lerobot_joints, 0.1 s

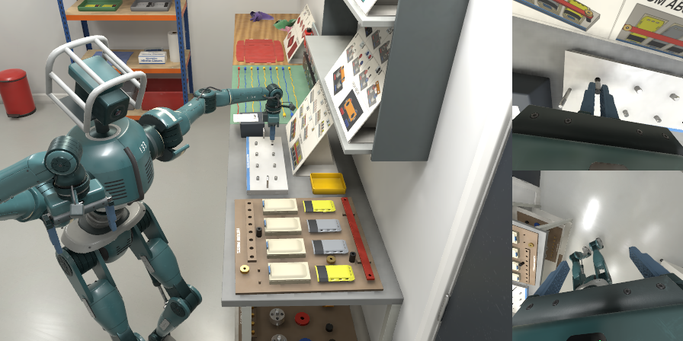R joints 150 58 -111 100 -53 115 -118, 349 -305 402, 0 1 -100, -30 -95 -1, 110. L joints 102 111 -102 55 -93 88 -19, 109 782 71, 0 -1 -100, 61 -80 1, 11. Torso joints 394. Base. Camera 1092 -704 1094, -48 67 -56, 81 59 1
{"right_j1.pos": 150.4, "right_j2.pos": 57.9, "right_j3.pos": -111.2, "right_j4.pos": 99.8, "right_j5.pos": -53.2, "right_j6.pos": 114.6, "right_j7.pos": -118.4, "right_grip.pos": 100, "left_j1.pos": 102.2, "left_j2.pos": 111.5, "left_j3.pos": -101.7, "left_j4.pos": 55.1, "left_j5.pos": -93.2, "left_j6.pos": 87.7, "left_j7.pos": -18.6, "left_grip.pos": 10, "t1.pos": 394.2, "forward.pos": 0.0, "left.pos": 0.0, "turn_left.pos": 0.0}

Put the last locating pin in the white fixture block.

{"right_j1.pos": 150.4, "right_j2.pos": 57.9, "right_j3.pos": -111.2, "right_j4.pos": 99.9, "right_j5.pos": -53.2, "right_j6.pos": 114.6, "right_j7.pos": -118.4, "right_grip.pos": 100, "left_j1.pos": 102.8, "left_j2.pos": 111.2, "left_j3.pos": -104.3, "left_j4.pos": 54.4, "left_j5.pos": -92.1, "left_j6.pos": 85.7, "left_j7.pos": -18.9, "left_grip.pos": 0, "t1.pos": 394.3, "forward.pos": -0.3, "left.pos": 0.1, "turn_left.pos": 0.0}
